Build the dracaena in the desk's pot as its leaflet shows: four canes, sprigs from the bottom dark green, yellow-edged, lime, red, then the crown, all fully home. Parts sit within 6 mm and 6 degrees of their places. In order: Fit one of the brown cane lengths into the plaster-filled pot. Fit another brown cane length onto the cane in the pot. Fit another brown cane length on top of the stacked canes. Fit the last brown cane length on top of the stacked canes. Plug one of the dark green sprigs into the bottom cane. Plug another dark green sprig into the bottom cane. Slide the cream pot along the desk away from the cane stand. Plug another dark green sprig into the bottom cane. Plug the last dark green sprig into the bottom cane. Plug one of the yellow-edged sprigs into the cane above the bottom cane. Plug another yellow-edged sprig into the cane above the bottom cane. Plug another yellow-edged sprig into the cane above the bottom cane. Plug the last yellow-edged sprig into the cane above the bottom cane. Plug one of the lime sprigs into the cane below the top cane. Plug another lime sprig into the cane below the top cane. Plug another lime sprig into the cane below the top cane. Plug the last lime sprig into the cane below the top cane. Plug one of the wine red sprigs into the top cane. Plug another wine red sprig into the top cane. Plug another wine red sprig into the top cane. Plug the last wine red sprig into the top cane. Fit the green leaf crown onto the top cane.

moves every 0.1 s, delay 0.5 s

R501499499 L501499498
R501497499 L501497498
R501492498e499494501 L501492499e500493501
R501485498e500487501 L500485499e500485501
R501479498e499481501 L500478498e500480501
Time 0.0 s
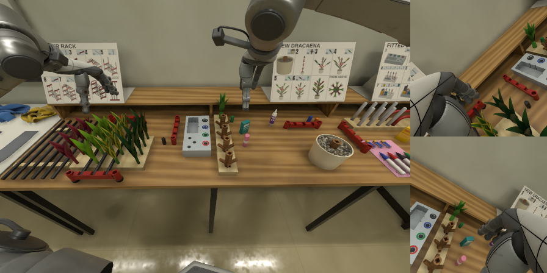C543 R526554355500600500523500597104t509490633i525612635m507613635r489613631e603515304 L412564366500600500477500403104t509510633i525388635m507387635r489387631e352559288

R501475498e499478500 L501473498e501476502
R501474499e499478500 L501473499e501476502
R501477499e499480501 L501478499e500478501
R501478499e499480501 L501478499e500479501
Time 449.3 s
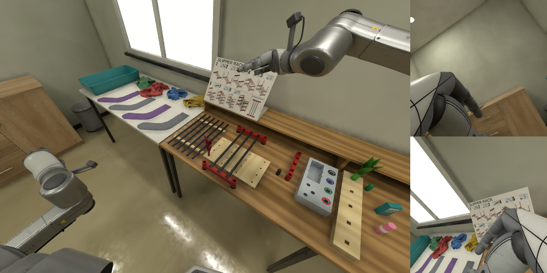C543 R530546388418544536546513588014t515530634i516572635m507547580r489543571e625529291 L359611341445568548563572470014t515471634i517428635m507453580r489456571e362607231

R500511499
R500520500500498498500
R499528501500497496500
R499537503500496494500
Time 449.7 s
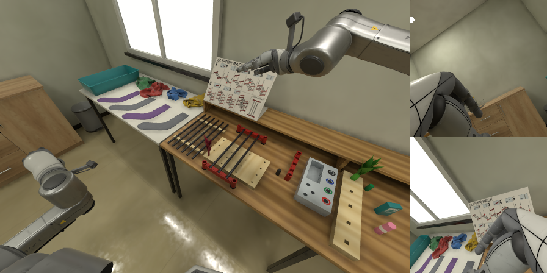C543 R530546388418544536546513588014t515530634i516572635m507547580r489543571e625529291 L358611341445568548563572470014t515471634i517428635m507453580r489456571e362607231

R498545503499496493500
R497549502499496493500
R497550502499495493500
R497550502499494493500e492516509
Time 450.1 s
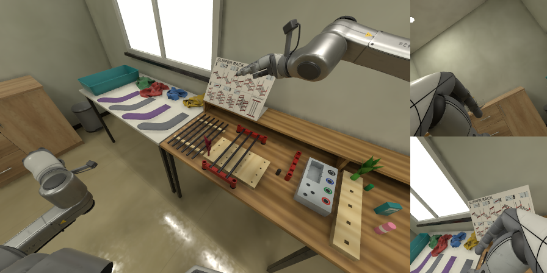C543 R529551389418546535544512589014t515530634i516572635m507547580r489543571e625531292 L358611341445568548563572470014t515471634i517428635m507453580r489456571e362607231

R498551502499495492500e491518510
R498550501500495492500e491519510
R498551500500495492500
R499551500500495492500
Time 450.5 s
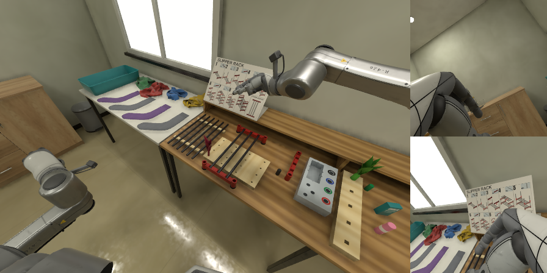C543 R528570390421554529540509591014t515530634i516572635m507547580r489543571e623539295 L358611341445568548563572470014t515471634i517428635m507453580r489456571e362607231

R498550500499495491500
R497550499499495491500
R494550499500495492500
R490550500500495493500
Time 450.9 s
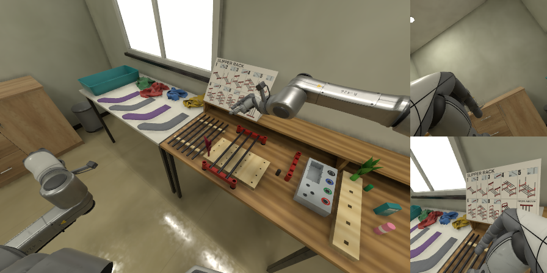C543 R527593391425563522533506594014t515530634i516572635m507547580r489543571e620547299 L358612341445568548563572470014t515471634i517428635m507453580r489456571e362607231

R486548501500496493500
R481545501500497493500
R478541502500497494500
R479535501501498495500
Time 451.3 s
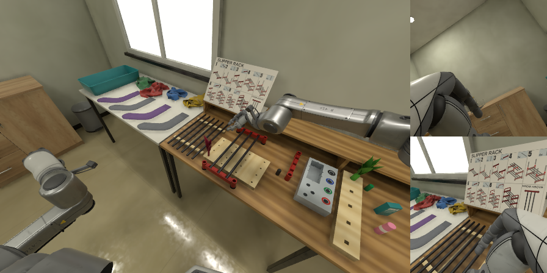C543 R526616391433572515526504597014t515530634i516572635m507547580r489543571e615555302 L358612341445568548563572470014t515471634i517428635m507453580r489456571e362607231

R481527501501498496500
R486518501501499497500
R491511500
R496505499
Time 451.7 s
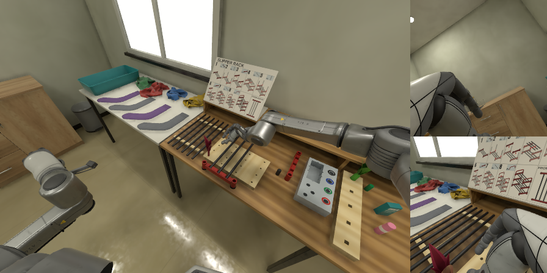C543 R520637392439579511519502598014t515530634i516572635m507547580r489543571e606566307 L358612341445568548563572470014t515471634i517428635m507453580r489456571e362607231

R499500499
R500498499500500500500
hold
R501499499
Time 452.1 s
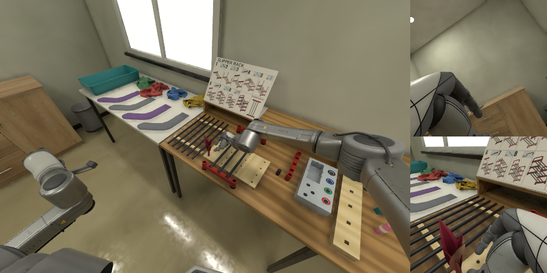C543 R512650393444582509516500599014t515530634i516572635m507547581r489543571e596573311 L359612341445568548563572470014t515471634i517428635m507453580r489456571e362607231

R501500499t500501500i500499500
R498503499
R495507499t500505499i500495499m500500498r500500499
R493510500t500500501i500499500m499500500r500500501
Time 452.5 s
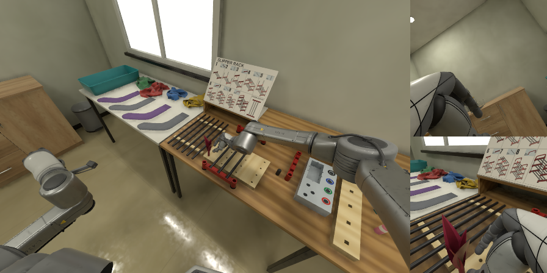C543 R511652393444583509516500599014t515530634i516572635m507547580r489543571e594575311 L359612341445568548563572470014t515471634i517428635m507453580r489456571e362607231

R492512500t500499500
R492512500t500503499i501496499m500500499r500500499
R491512500t500501500i500499500m501500500r500500499
R493511500t500501500i500499500
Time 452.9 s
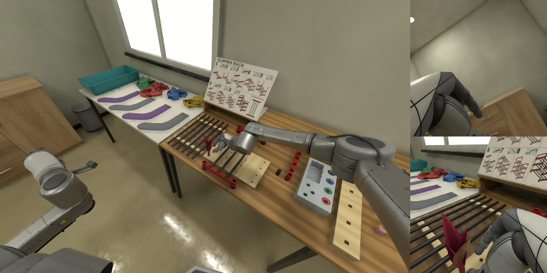C543 R510653394444583509516500599013t515530634i516571635m507547580r489543571e594575311 L359612341445568548563572470014t515471634i517428635m507453580r489456571e362607231

R494509500t500504499i500497499m500500499r500500499
Rt501510498i501491498m500500496r500500497
R499500499t501510498i501491498
Rt500507498m500500497r500500497
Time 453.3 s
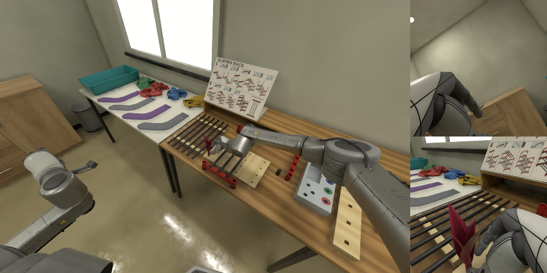C543 R507658394444583509516500599009t516533633i517568635m507547579r489543571e589579312 L359612341445568548563572470014t515471634i517428635m507453580r489456571e362607231

Rt499493502i499507502m499500502r500500503
Rt499495501i499505501m499500505
Rt500501500i500499500m500500503r500500502
Rt501509498i501491498m500500497r500500497
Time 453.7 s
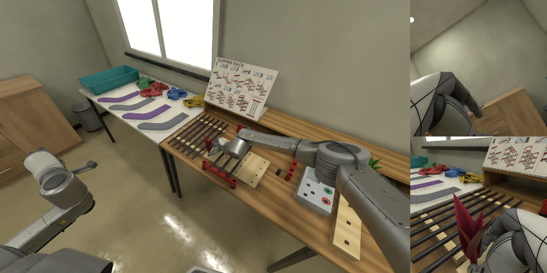C543 R505662395445583509516500599000t517538633i517563634m507547577r489544569e586582312 L359612341445568548563572470014t515471634i517428635m507453580r489456571e362607231

Rt500500501i500501501m500500501r500500501
Ri499503501
Rt499500500i500499500m500500502r500500502
Rt501508498i501492498m500500497r500501498
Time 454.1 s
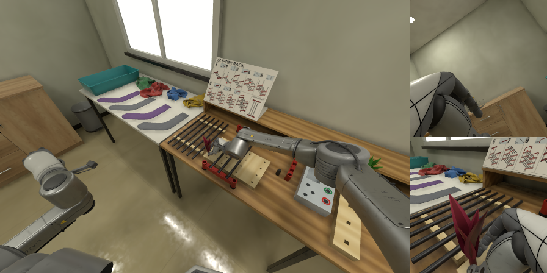C543 R504662395444583509516500599006t516535634i517567635m507547579r489543570e585582312 L359612341445568548563572470014t515471634i517428635m507453580r489456571e362607231

Rt501512496i502488496r500500497
Rt500499500i500502500m500500501r500500501
Rt500502500i500498500m500500502r500500501
Rt500506498i501494498m500500499r500500499
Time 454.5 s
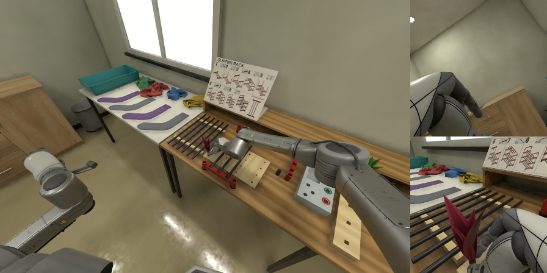C543 R504662395444583509516500599004t516536634i517566635m507547580r489543571e585582312 L359612341445568548563572470014t515471634i517428635m507453580r489456571e362607231

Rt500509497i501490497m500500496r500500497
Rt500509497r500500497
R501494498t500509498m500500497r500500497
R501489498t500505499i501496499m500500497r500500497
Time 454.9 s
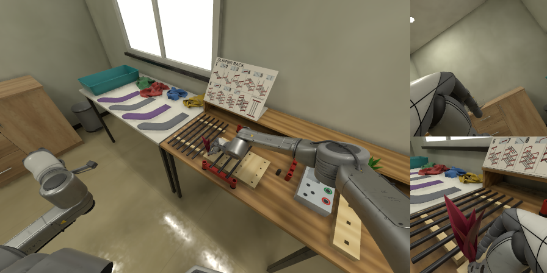C543 R504662395444583509516500599000t517539633i517563635m507547578r489544570e585582312 L359612341445568548563572470014t515471634i517428635m507453580r489456571e362607231

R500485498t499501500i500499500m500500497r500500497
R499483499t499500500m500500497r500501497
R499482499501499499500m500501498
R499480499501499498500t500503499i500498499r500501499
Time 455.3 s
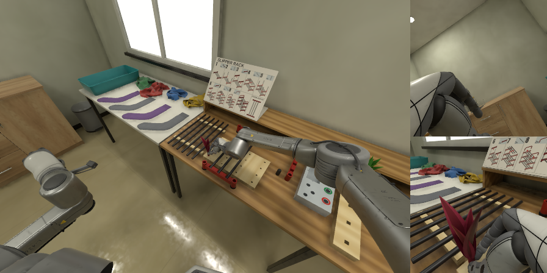C543 R504662395444583509516500599000t517540633i517560634m507547575r489544567e585582312 L359612341445568548563572470014t515471634i517428635m507453580r489456571e362607231

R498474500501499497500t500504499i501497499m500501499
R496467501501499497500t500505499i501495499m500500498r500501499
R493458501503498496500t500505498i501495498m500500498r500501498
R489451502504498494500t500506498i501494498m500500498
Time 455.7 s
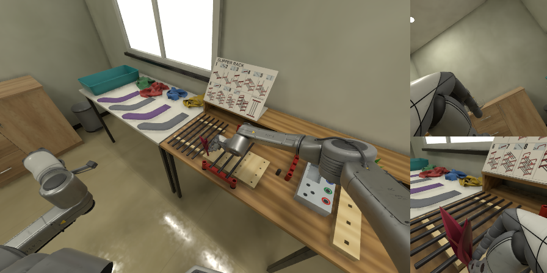C543 R504656395445583509516500599000t517542633i518559634m507547572r489544563e587579313 L359612341445568548563572470014t515471634i517428635m507453580r489456571e362607231

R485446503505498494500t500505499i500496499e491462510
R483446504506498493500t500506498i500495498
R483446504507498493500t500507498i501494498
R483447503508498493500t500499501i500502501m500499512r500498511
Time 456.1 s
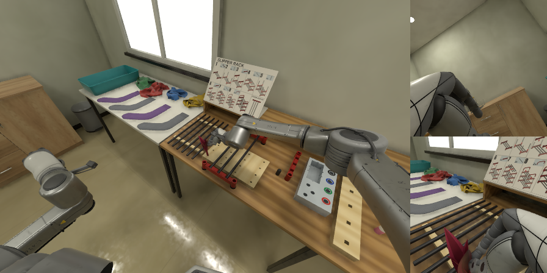C543 R503644395448585510515497599000t518544633i518558634m507548570r489545562e589572314 L359612341445568548563572470014t515471634i517428635m507453580r489456571e362607231

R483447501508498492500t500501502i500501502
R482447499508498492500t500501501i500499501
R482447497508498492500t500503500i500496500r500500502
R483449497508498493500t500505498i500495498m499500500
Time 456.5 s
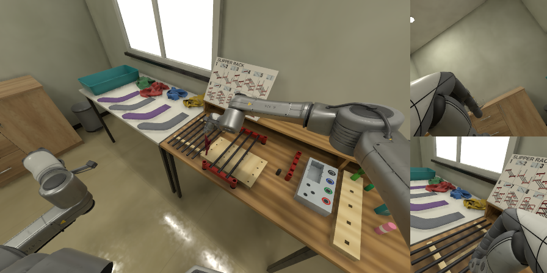C543 R497622398456589516511488599000t518544633i518557634m507548569r489546561e587556318 L359611341445568548563572470014t515471634i517428635m507453580r489456571e362607231

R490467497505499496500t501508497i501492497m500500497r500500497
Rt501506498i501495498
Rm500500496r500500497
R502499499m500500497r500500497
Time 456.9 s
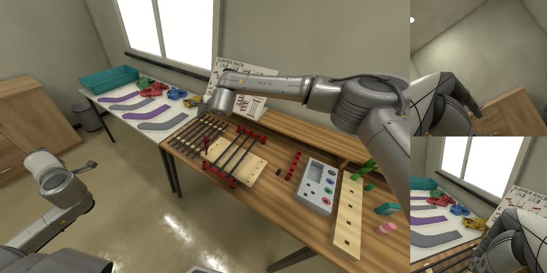C543 R490600399466591525506475597000t517544635i518558636m507547580r489544571e581541320 L359611341445568548563572470014t515471634i517428635m507453580r489456571e362607231

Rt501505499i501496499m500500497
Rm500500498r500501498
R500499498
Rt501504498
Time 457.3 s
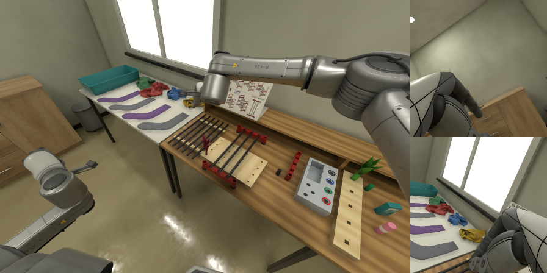C543 R486589399471591530503469595000t518545634i518557635m507547578r489544569e577532320 L359611341445568548563572470014t515471634i517428635m507453580r489456571e362607231

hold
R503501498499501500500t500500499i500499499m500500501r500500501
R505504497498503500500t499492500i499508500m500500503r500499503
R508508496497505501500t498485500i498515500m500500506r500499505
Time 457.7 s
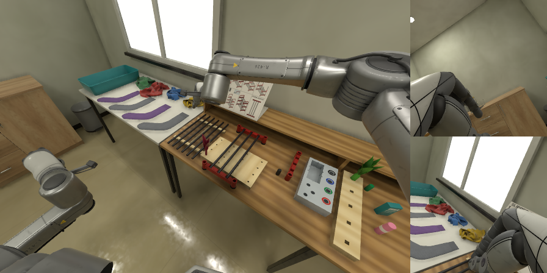C543 R486588398470591530503469595000t518545635i518558636m507547574r489544566e577532320 L359611341445568548563572470014t515471634i517428635m507453580r489456571e362607231

R510512495496507502500t497485500i498514500m500499504r500499505
R514517494494509502500m500500502
R518523492493511502500t499496500m500500501r500500501
R521528489493513503500t500499500
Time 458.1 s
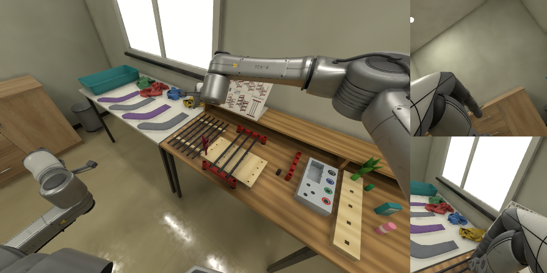C543 R487589398471591530504470595000t517544634i518558635m507547575r489545566e577532320 L359611341445568548563572470014t515471634i517428635m507453580r489456571e362607231

R523533487493514504500
R527537486494515505500t500501500
R529539484495515506500
R530539483496514507500
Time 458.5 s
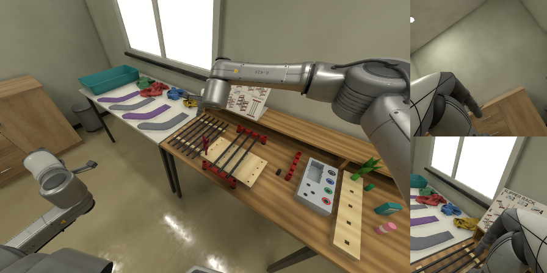C543 R492596396472592526516478596015t515529634i516572635m507547579r489543572e578534320 L359611341445568548563572470014t515471634i517428635m507453580r489456571e362607231

R530540484497513507500
R523543488498513508500
R514546493499512508500
R502546500501509508500
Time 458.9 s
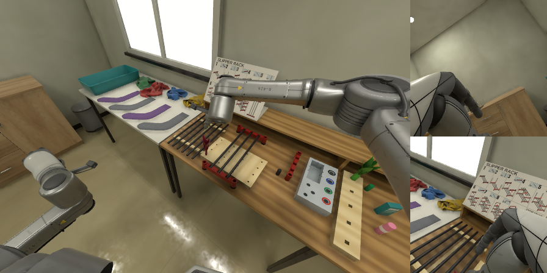C543 R502611391470592524538488592015t515528634i516573635m507547580r489544571e582541319 L359611341445568548563572470014t515471634i517428635m507453580r489456571e362607231

R492543507503507507500
R486535509503505505500
R486526508504503504500
R489518506504501503500
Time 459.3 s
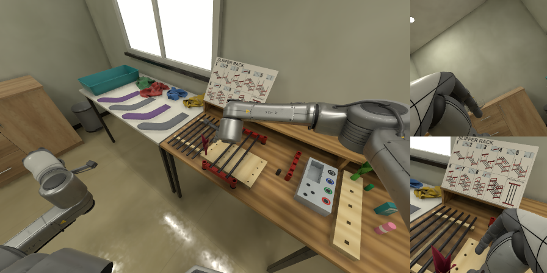C543 R512629386464589527556498583015t515529634i516573635m507547580r489544571e590553317 L359611341445568548563572470014t515471634i517428635m507453580r489456571e362607231

R493512504503501502500
R496505502
hold
hold
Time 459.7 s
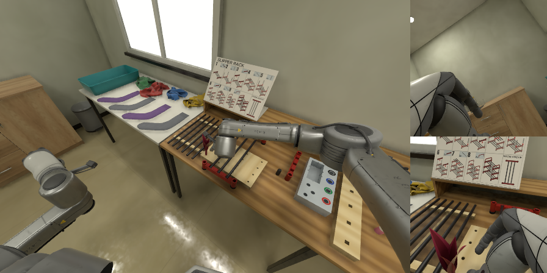C543 R509646389459585533564501577015t515529634i516573635m507547580r489544571e585569316 L359611341445568548563572470014t515471634i517428635m507453580r489456571e362607231

hold
hold
hold
R501498500
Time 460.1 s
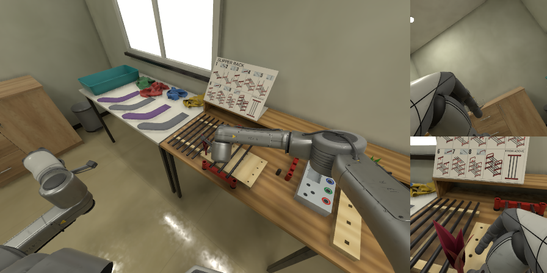C543 R506651391457583536564500577015t515529634i516573635m507547580r489544571e581575316 L359611341445568548563572470014t515471634i517428635m507453580r489456571e362607231

hold
hold
hold
hold
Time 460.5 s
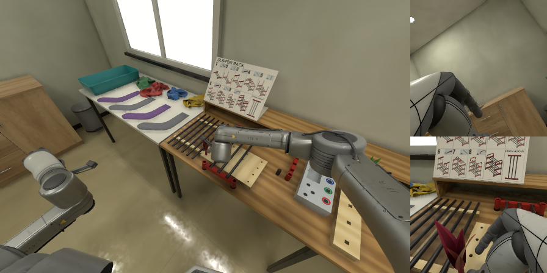C543 R506651391457583536564500577015t515529634i516573635m507547580r489544571e581575316 L359611341445568548563572470014t515471634i517428635m507453580r489456571e362607231

hold
R498504500t501503500i500498500
R495508502t500502500i500499500
R494511503t501506499i501495499m500500498r500500498
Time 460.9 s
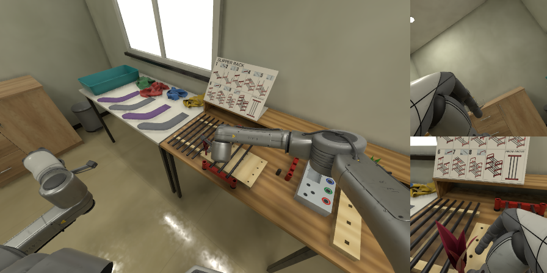C543 R506651391457583536564500577015t515529634i516573635m507547580r489544571e581575316 L359611341445568548563572470014t515471634i517428635m507453580r489456571e362607231

R494512504t500501500i500499500m499500500r499500500
R493513504t500502500i500498500r499500500
R494512504t501505499i500495499m500500499r500500499
R494511503t500500501i499500500m500500501r501500500
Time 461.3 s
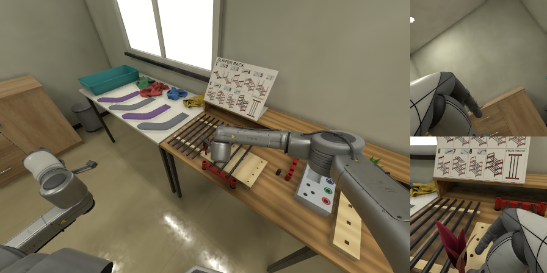C543 R505652392457583536564500577013t515530634i516572635m507547580r489544571e580575316 L359611341445568548563572470014t515471634i517428635m507453580r489456571e362607231

R495509503t501502500i500498500m501500500
R497505501t499497501i499502501m500500501r500500501
hold
R501498499
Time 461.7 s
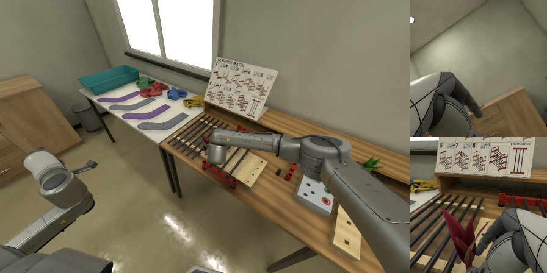C543 R502658394457583536564500577009t516533634i517570635m506547580r489544571e575579316 L359611341445568548563572470014t515471634i517428635m507453580r489456571e362607231

Rt500499500i500501500
Rt500503500i500498500
Rt501506500i501495500
hold
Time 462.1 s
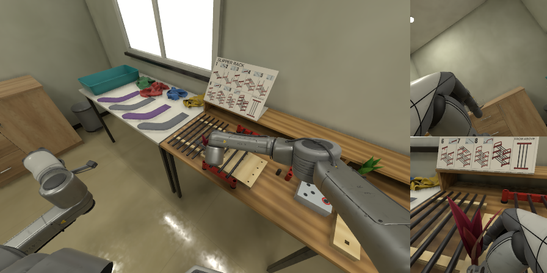C543 R500662395457583536564500577007t516534634i516569635m507547580r489544571e571582316 L359611341445568548563572470014t515471634i517428635m507453580r489456571e362607231

Rt501505500i501495500
Rt501505500i500495500
Rt500501500i500499500
Rt501505498i500495498m500500499r500500499
Rt502509496i502491496m500500497r500500497
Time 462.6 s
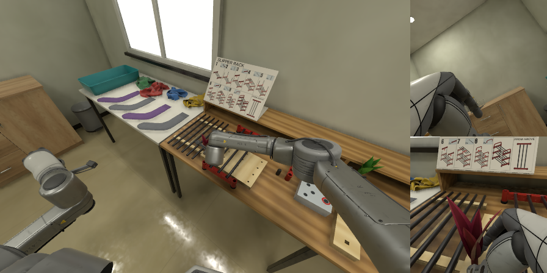C543 R500662395457583536564500577004t516537635i517566636m507547580r489544571e571582316 L359611341445568548563572470014t515471634i517428635m507453580r489456571e362607231

Rt501512496i502488496
R501495499t501511496m500500496r500500497
R501491499t500511497m500500497r500500497
R501489499t501511496m500500497r500500497
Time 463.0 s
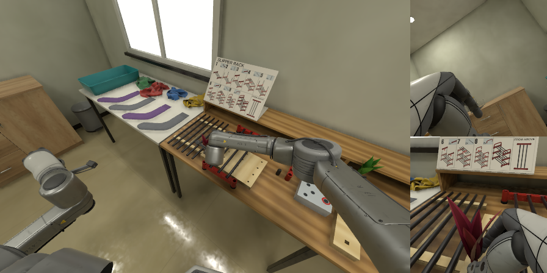C543 R500661395457583536564500577000t517539635i517564636m507547580r489544571e571582316 L359611341445568548563572470014t515471634i517428635m507453580r489456571e362607231

R501488499t501511496m500500497r500500497
R501488499t501511496m500500497r500501497
R500488499t500510497m500500497r500501497
R500488499t500510497m500500497r500501497
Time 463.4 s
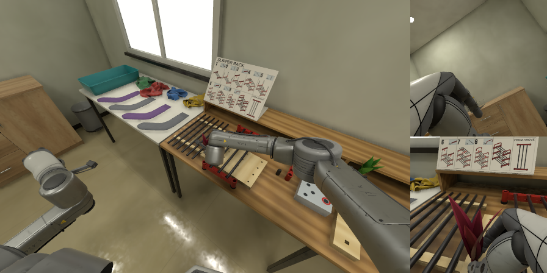C543 R500660395457583536564500577000t517540634i517562635m507547576r489544567e571581316 L359611341445568548563572470014t515471634i517428635m507453580r489456571e362607231

R501490499t500510497m500500497r500501498
R501494499t500510497m500501497
Rt500510497r500502499
Rt500510497
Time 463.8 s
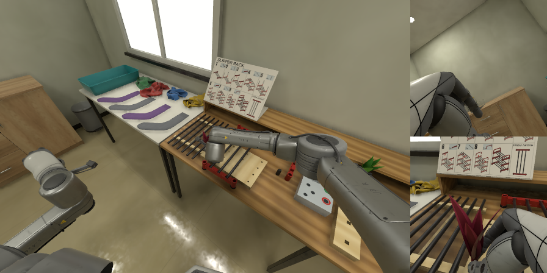C543 R500656395457583536564500576000t517541634i517562635m507547572r489544563e573579317 L359611341445568548563572470014t515471634i517428635m507453580r489456571e362607231

Rt500510497
R501498498t500510497
R501493499500500499500t500510497
R501487501t500510497
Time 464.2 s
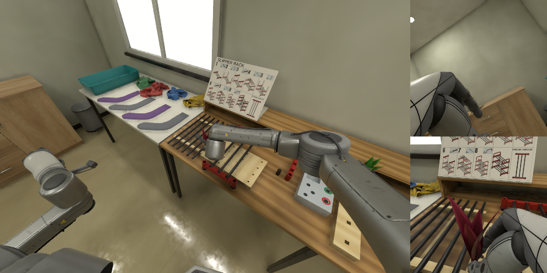C543 R500653396457583536564500577000t517540634i518562635m507548569r489546561e574576317 L359611341445568548563572470014t515471634i517428635m507453580r489456571e362607231

R500477503500499498500t500510497
R501468505500499496500t500510496
R501459505500499494500t500510496
R500452505501499494500t500510497
R500448505503499493500t500510497
R500447505504499492500t500510497
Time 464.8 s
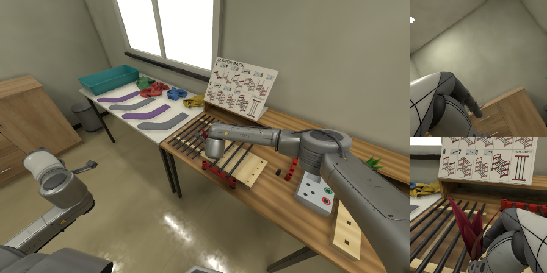C543 R500650396458583536564499577000t517541634i518562635m507548568r489547560e574575318 L359611341445568548563572470014t515471634i517428635m507453580r489456571e362607231

R500447503504499491500t500510497e496469503
R500447502505499491500t500510497e495469503
R500447501506499492500t500510497
R500447499506499491500t500510497
